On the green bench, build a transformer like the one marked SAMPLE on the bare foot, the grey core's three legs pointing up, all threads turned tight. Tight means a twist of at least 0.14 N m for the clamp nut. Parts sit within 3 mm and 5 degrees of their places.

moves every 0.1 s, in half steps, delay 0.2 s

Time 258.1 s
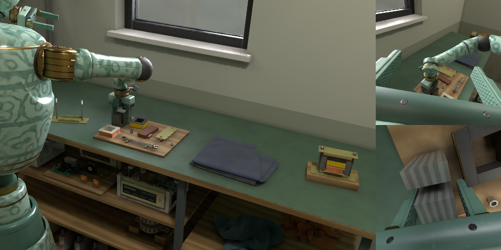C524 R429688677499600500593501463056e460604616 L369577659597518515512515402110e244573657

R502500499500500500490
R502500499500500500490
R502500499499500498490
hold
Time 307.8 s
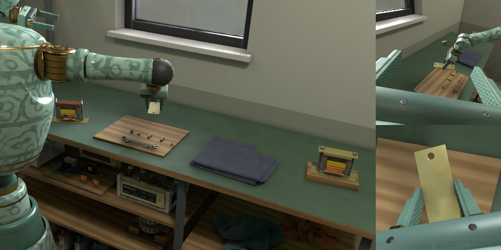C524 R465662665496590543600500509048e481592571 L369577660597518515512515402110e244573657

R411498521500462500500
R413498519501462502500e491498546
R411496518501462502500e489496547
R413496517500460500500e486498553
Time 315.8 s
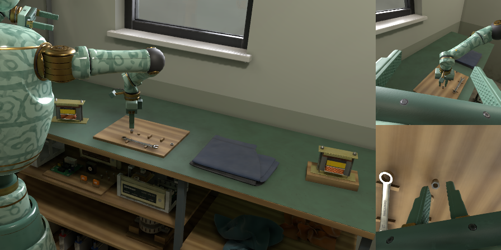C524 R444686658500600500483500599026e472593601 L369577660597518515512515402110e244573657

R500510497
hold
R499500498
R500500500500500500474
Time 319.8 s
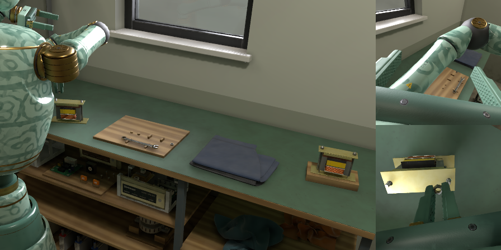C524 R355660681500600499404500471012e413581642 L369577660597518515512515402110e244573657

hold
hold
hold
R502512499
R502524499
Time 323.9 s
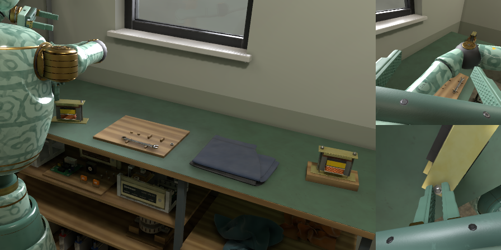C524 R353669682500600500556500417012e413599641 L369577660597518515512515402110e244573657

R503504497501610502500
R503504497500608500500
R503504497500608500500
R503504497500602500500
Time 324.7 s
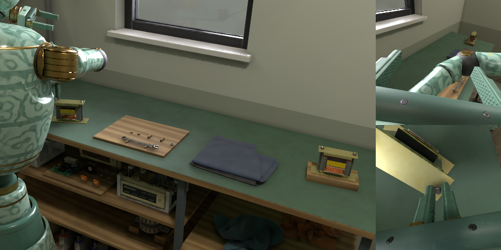C524 R353669682500600501436500423012e413606640 L369577660597518515512515402110e244573657

R503504495499500498510
R503504495499500498509
hold
R500500500
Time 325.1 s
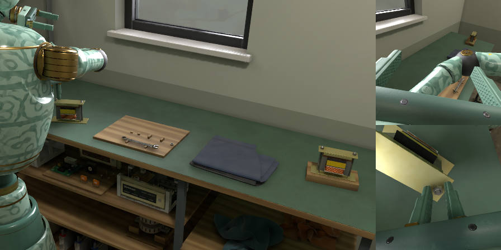C524 R353669682500600500436500423021e413606640 L369577660597518515512515402110e244573657

R500500500500492500500
R500498500498454501500
R500498500498414501500
R500498500499394498500
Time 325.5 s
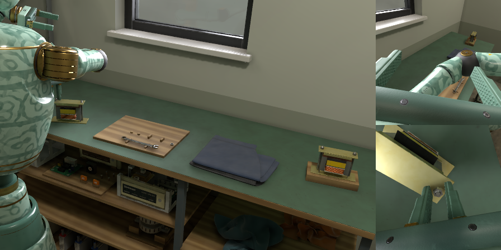C524 R353669682500600500447500415021e413606640 L369577660597518515512515402110e244573657

R499498498499392498500
R500498500499392498500
R500498500498390501500
R500498500498390501500
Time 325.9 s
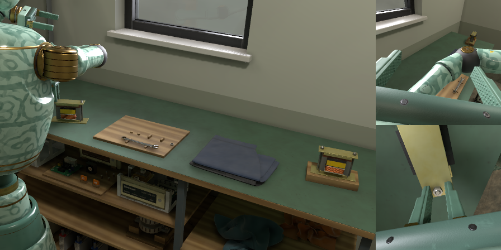C524 R353669682500600500522500403021e413601641 L369577660597518515512515402110e244573657

R500498500499390498500
R500498500499392498500
R500498500500392500500
R500498500500390500500
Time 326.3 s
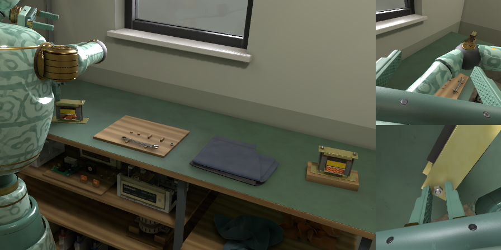C524 R353670682500600500580500441021e413598642 L369577660597518515512515402110e244573657

R499498498499390498500
R499498498499390498500
R500498500499390498500
R500498500498392501500
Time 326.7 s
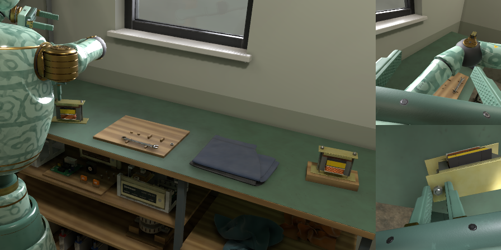C524 R353669682500600500596500527021e412594642 L369577660597518515512515402110e244573657

R500498500497392500500
R500498500499390498500
R500498500500390500500
R499498498500392500500
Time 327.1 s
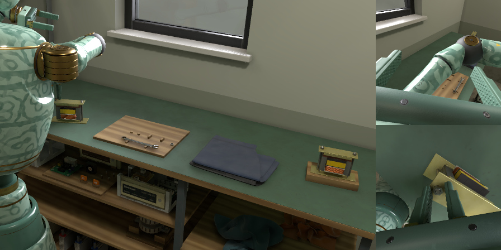C524 R353669682500600500556500583021e411592642 L369577660597518515512515402110e244573657

R500500500499392498500
R502500499499390498500
R500498500499390498500
R499498498499390498500
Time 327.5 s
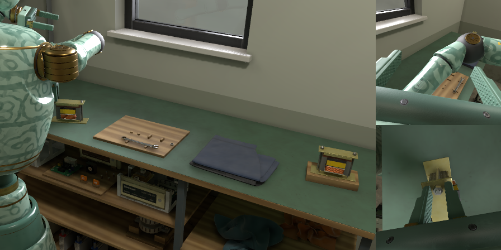C524 R353670682500600500480500598021e410590642 L369577660597518515512515402110e244573657

R499498498499390498500
R499498498499392498500
R500498500500400500500
R502500499500436500500
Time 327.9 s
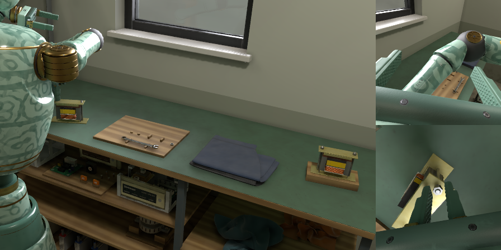C524 R353669682500600500410500544021e409587642 L369577660597518515512515402110e244573657

R502500499500476500500
hold
R500498500500500500479
hold
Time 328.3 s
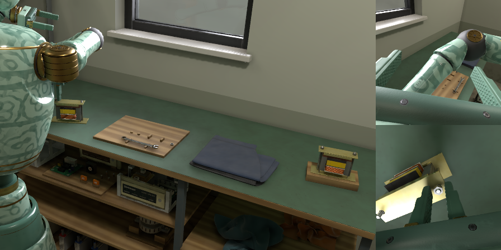C524 R353670682500600500401500517021e409587642 L369577660597518515512515402110e244573657

hold
hold
R500498500500508500500
R500498500500546500500e503510500
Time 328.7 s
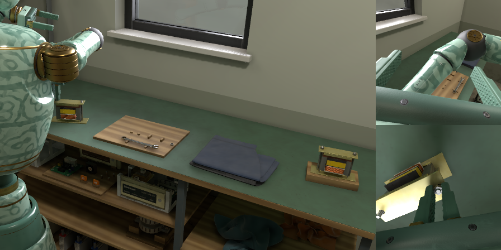C524 R354669682500600500401500517012e409587642 L369577660597518515512515402110e244573657

R500500500500588500500
R500500500501608502500
R500500500501612502500
R500500500501612502500
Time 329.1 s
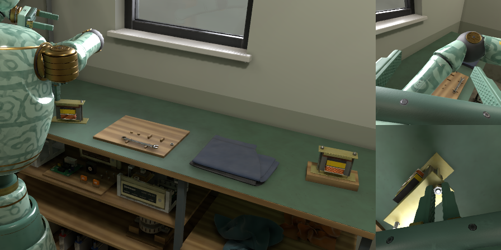C524 R354669682500600500423501564012e410589642 L369577659597518515512515402110e244573657

R500500500503612503500
R500500500504612502500
R500500500503612500500
R500500500501614502500
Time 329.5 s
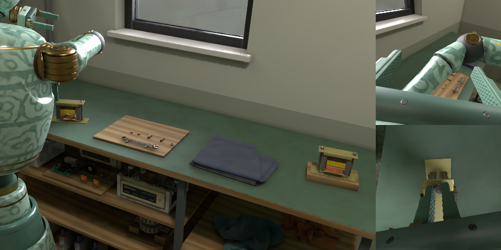C524 R354669682500600500495500600012e411590642 L369577659597518515512515402110e244573657

R500500500501614502500
R500500500503612500500
R500500500503612500500
R500502500503612500500
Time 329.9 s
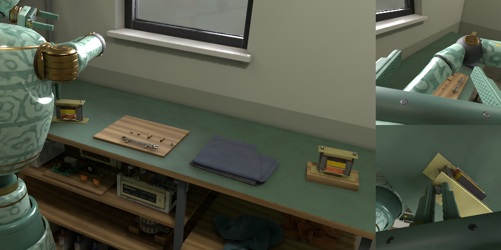C524 R353669682500600500571500571012e411592642 L369577660597518515512515402110e244573657

R500502500501612502500
R500502500501612502500
R500502500503612500500
R500502500503614500500
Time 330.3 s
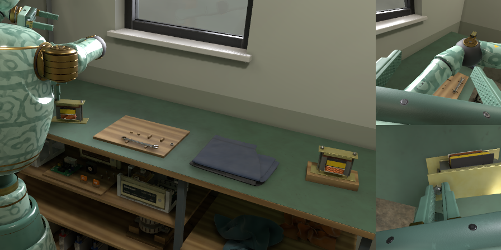C524 R353669682500600500600500496012e412595642 L369577659597518515512515402110e244573657

R502502499501614502500e506524498
R502502499501612502500
R502502499500612500500
R502504499500612500500
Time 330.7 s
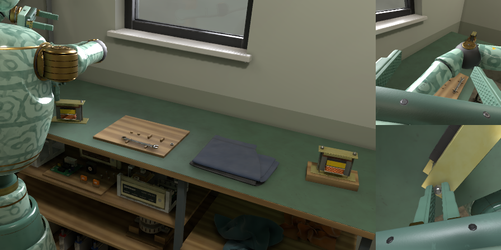C524 R353669682500600500564500423012e413599642 L369577660597518515512515402110e244573657

R502504499501612502500
R503504497501612502500
R503504497500614500500
R503504497500614500500
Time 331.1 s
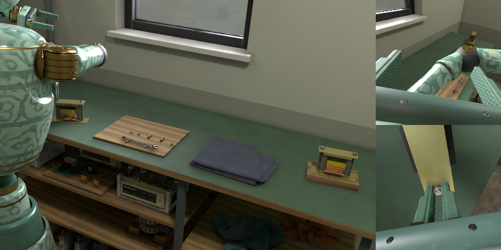C524 R353669682500600500487500401012e413603641 L369577660597518515512515402110e244573657

R502504496500604500500
R502504496500566500500
R502504496500526500500
hold
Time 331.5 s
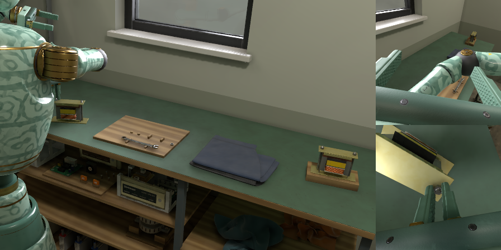C524 R353669682500600500427500432012e413606640 L369577660597518515512515402110e244573657

hold
R502504496499498498510
R502504496499498498509
hold
